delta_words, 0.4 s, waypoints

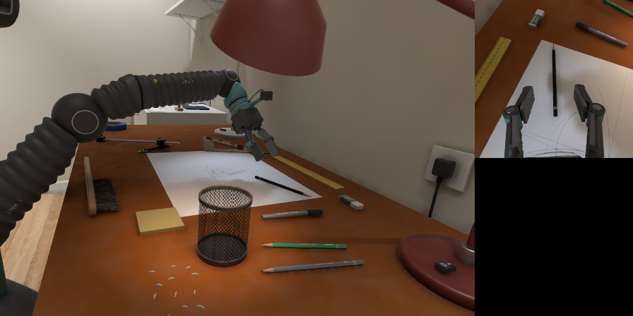R 93 194 729, 52 72 -46, -66 0 -75, 58. Camera 273, 2 28 96, 100 -7 0

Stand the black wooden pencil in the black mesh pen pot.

R right 1 down 58 near 1 tipaway 3 tipleft 4 close 40
